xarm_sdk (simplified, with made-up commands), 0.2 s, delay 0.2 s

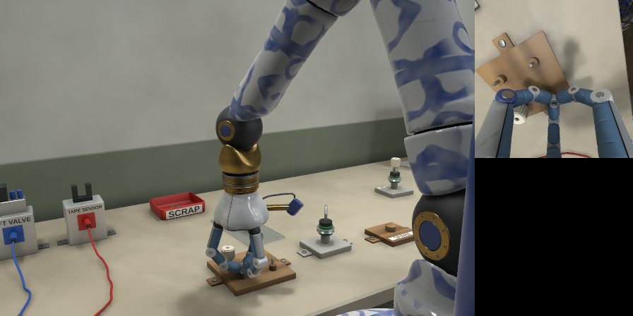R 401 86 25, 0 0 -100, -56 83 -1, 8, tips 0 -12 131, 11 6 131, -10 6 132. Base. Camera -187 387 379, 87 -44 -23, -45 -89 -3
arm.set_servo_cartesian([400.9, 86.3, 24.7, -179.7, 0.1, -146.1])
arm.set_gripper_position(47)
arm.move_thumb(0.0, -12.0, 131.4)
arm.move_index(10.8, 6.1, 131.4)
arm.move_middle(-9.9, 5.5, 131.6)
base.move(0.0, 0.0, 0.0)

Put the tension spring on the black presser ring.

arm.set_servo_cartesian([401.3, 82.5, 65.8, -179.7, 0.1, -145.6])
arm.set_gripper_position(0)
arm.move_thumb(0.0, -7.8, 128.8)
arm.move_index(3.8, 2.1, 126.4)
arm.move_middle(-2.9, 1.5, 126.6)
base.move(0.1, 0.2, 0.0)
